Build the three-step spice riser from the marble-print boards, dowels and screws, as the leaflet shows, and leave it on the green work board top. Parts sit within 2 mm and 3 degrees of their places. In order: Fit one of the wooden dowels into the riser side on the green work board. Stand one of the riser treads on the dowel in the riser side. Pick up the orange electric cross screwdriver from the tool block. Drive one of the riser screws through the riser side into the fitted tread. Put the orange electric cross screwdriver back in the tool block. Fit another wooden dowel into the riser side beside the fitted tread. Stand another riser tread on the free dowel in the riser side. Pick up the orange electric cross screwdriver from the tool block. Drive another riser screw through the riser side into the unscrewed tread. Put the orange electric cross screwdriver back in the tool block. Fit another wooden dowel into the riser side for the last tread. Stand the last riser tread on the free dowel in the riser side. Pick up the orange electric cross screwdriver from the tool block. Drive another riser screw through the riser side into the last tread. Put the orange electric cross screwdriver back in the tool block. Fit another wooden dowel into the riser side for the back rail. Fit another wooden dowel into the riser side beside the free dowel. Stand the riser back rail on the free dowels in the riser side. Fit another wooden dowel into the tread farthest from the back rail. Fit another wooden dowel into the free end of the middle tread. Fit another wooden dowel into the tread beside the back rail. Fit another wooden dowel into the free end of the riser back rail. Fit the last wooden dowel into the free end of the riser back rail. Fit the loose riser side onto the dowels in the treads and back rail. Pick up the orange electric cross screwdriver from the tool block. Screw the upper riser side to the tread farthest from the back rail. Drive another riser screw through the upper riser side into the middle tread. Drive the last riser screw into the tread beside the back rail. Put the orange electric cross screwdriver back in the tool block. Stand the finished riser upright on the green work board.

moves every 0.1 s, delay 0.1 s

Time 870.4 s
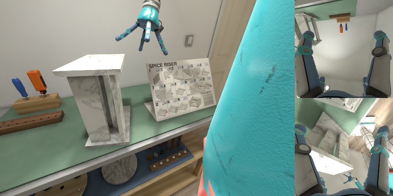C530 R496513362478593470517474405126t500404607i593500611m500595609r407500612e576458351 L383543203478502598428567483126t500586615i586500615m500414615r414500615e418491105 E445530

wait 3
R500501498499502503500
R499504495498505506500
R499509491497508510500
R498515487495511514500
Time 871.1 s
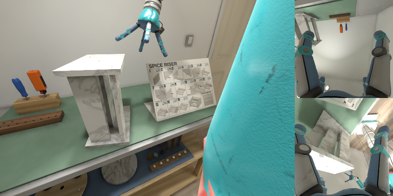C530 R496514361473591470515473405126t500404607i593500611m500595609r407500612e578458350 L383543203478502598428567483126t500586615i586500615m500414615r414500615e418491105 E445530

R497519485493513518500
R497520484492514520500
R497519484492514519500
R496520484492514519500
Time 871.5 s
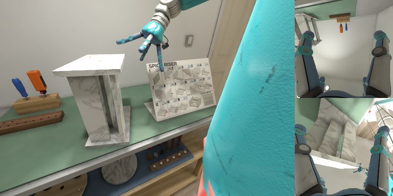C530 R494522355446578469505466406126t500404607i593500611m500595609r407500612e586455345 L383543203478502598428567483126t500586615i586500615m500414615r414500615e418491105 E445530

R496520485492512518500
R497520487491511517500
R497519486491510517500e506523502
R496519485490510517500e508534502
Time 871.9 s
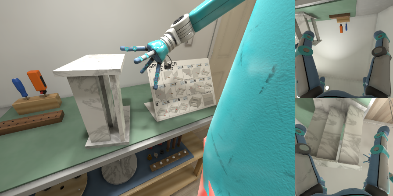C530 R491530348422556472499454411126t500404607i593500611m500595609r407500612e589457344 L383543203478502598428567483126t500586615i586500615m500414615r414500615e418491105 E445530

R497521483489510519500e513548499
R497522483489510520500
R497521485489509519500
R497521485488508519500
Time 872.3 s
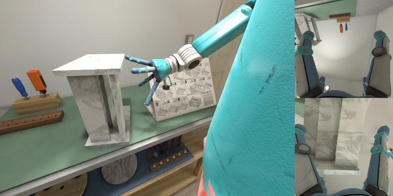C530 R489538342407528478501440420126t500404607i593500611m500595609r407500612e594476343 L383543203478502598428567483126t500586615i586500615m500414615r414500615e418490105 E445530

R496518485489507517500
R497512489493505512500
R499506494496502507500
R500502497
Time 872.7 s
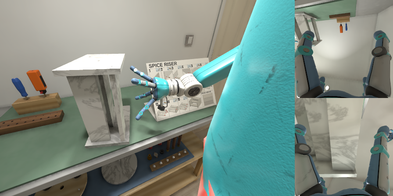C530 R487545336401502486508430429126t500404607i593500611m500595609r407500612e597499337 L383543203478502598428567483126t500586615i586500615m500414615r414500615e418490105 E445530

hold
hold
hold
hold
hold
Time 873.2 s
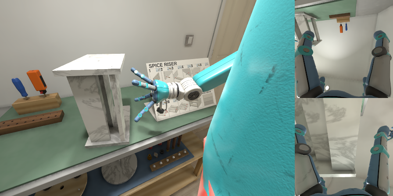C530 R487545336401499486510429430126t500404607i593500611m500595609r407500612e597501336 L383543203478502598428567483126t500586615i586500615m500414615r414500615e418490105 E445530

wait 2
R497498499
R493497499
R488496499
R483495498
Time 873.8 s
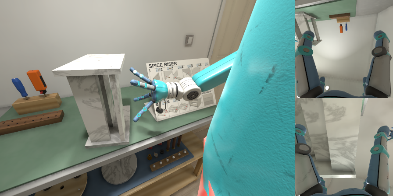C530 R486545335401500486510429430126t500404607i593500611m500595609r407500612e596501336 L383543203478502598428567483126t500586615i586500615m500414615r414500615e418490105 E445530

R481495497
R480496497
R483498497
R487499498
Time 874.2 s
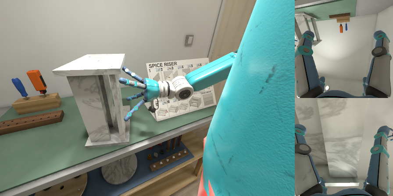C530 R478544334401499486510429430126t500404607i593500611m500595609r407500612e592506337 L383543203478502598428567483126t500586615i586500615m500414615r414500615e418490105 E445530

R491499499
R494498499
hold
R499498500501500500500
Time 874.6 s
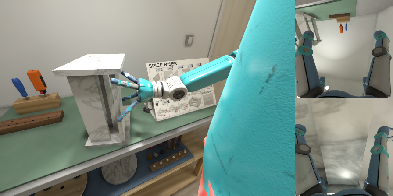C530 R473544334401500486510429430126t500404607i593500611m500595609r407500612e590508337 L383543203478502598428567483126t500586615i586500615m500414615r414500615e418490105 E445530

R500499500
Rt500504503i508500492m500505495r492500492
hold
Rt500505504m500504496
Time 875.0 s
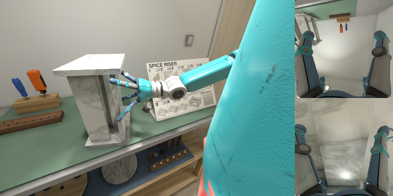C530 R473543334401500486510430430126t500405607i594500611m500596609r407500611e590508337 L383543203478502598428567483126t500586615i586500615m500414615r414500615e418490105 E445530

Rt500505504
Rt500505504
Rt500505504i507500492m500506493r492500491
Rt500504503i507500492
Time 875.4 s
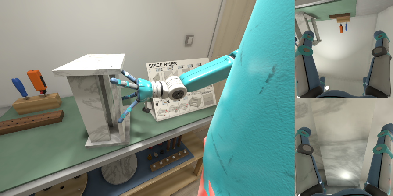C530 R473544334401500486510430430126t500411612i598500607m500598607r403500608e590508337 L383543203478502598428567483126t500586615i586500615m500414615r414500615e418490105 E445530

Rt500504504
Rt500505504m500505495
Rt500505503r494500493
Rt500507504
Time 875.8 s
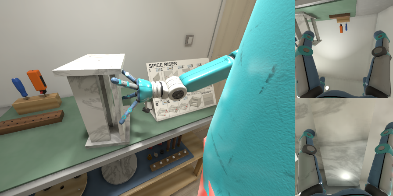C530 R473544334401500486510429430126t500416617i601500603m500601604r401500606e590508337 L383543203478502598428567483126t500586615i586500615m500414615r414500615e418490105 E445530

hold
hold
Rt500503501
Rt500502501
